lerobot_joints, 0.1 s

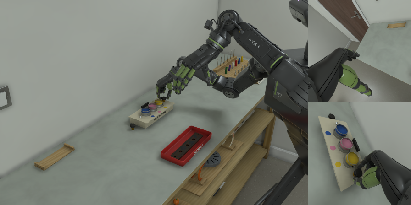R joints 1 42 42 88 45 -81 -21, 376 -620 71, -2 -1 -100, 97 -22 -2, 14, tips 15 27 125, 16 68 125, 6 43 72, -9 41 64, -21 39 58. L joints 114 18 -75 80 76 -99 59, 533 44 451, 0 0 -100, -100 0 0, 96, tips 15 12 123, 21 -106 124, 4 -106 125, -13 -107 122, -28 -104 102. Torso joints 449. Base. Camera 965 908 885, -29 -84 -46, -95 33 0
{"right_j1.pos": 0.7, "right_j2.pos": 41.8, "right_j3.pos": 42.0, "right_j4.pos": 87.9, "right_j5.pos": 44.9, "right_j6.pos": -81.1, "right_j7.pos": -21.0, "right_grip.pos": 14, "right_thumb_x.pos": 14.9, "right_thumb_y.pos": 26.7, "right_thumb_z.pos": 124.6, "right_index_x.pos": 15.6, "right_index_y.pos": 67.6, "right_index_z.pos": 125.4, "right_middle_x.pos": 6.4, "right_middle_y.pos": 43.2, "right_middle_z.pos": 72.3, "right_ring_x.pos": -9.5, "right_ring_y.pos": 40.7, "right_ring_z.pos": 63.8, "right_little_x.pos": -21.4, "right_little_y.pos": 39.1, "right_little_z.pos": 58.1, "left_j1.pos": 113.9, "left_j2.pos": 18.4, "left_j3.pos": -74.7, "left_j4.pos": 80.4, "left_j5.pos": 75.8, "left_j6.pos": -98.6, "left_j7.pos": 59.3, "left_grip.pos": 100, "left_thumb_x.pos": 15.1, "left_thumb_y.pos": 12.0, "left_thumb_z.pos": 123.1, "left_index_x.pos": 21.1, "left_index_y.pos": -105.7, "left_index_z.pos": 124.2, "left_middle_x.pos": 4.0, "left_middle_y.pos": -106.2, "left_middle_z.pos": 125.3, "left_ring_x.pos": -12.5, "left_ring_y.pos": -106.9, "left_ring_z.pos": 121.5, "left_little_x.pos": -28.1, "left_little_y.pos": -104.4, "left_little_z.pos": 102.2, "t1.pos": 448.9, "forward.pos": 0.0, "left.pos": 0.0, "turn_left.pos": 0.0}

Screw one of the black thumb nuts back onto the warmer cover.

{"right_j1.pos": 0.3, "right_j2.pos": 42.8, "right_j3.pos": 42.4, "right_j4.pos": 86.3, "right_j5.pos": 49.3, "right_j6.pos": -80.7, "right_j7.pos": -25.8, "right_grip.pos": 0, "right_thumb_x.pos": 15.9, "right_thumb_y.pos": 39.8, "right_thumb_z.pos": 121.1, "right_index_x.pos": 16.5, "right_index_y.pos": 56.5, "right_index_z.pos": 121.9, "right_middle_x.pos": 6.4, "right_middle_y.pos": 43.2, "right_middle_z.pos": 70.0, "right_ring_x.pos": -10.5, "right_ring_y.pos": 40.9, "right_ring_z.pos": 61.5, "right_little_x.pos": -21.0, "right_little_y.pos": 39.7, "right_little_z.pos": 56.0, "left_j1.pos": 113.9, "left_j2.pos": 18.5, "left_j3.pos": -74.7, "left_j4.pos": 80.5, "left_j5.pos": 75.8, "left_j6.pos": -98.6, "left_j7.pos": 59.3, "left_grip.pos": 100, "left_thumb_x.pos": 15.1, "left_thumb_y.pos": 12.0, "left_thumb_z.pos": 123.1, "left_index_x.pos": 21.1, "left_index_y.pos": -105.7, "left_index_z.pos": 124.2, "left_middle_x.pos": 4.0, "left_middle_y.pos": -106.2, "left_middle_z.pos": 125.3, "left_ring_x.pos": -12.5, "left_ring_y.pos": -106.9, "left_ring_z.pos": 121.5, "left_little_x.pos": -28.1, "left_little_y.pos": -104.4, "left_little_z.pos": 102.2, "t1.pos": 448.9, "forward.pos": 0.0, "left.pos": 0.0, "turn_left.pos": 0.0}
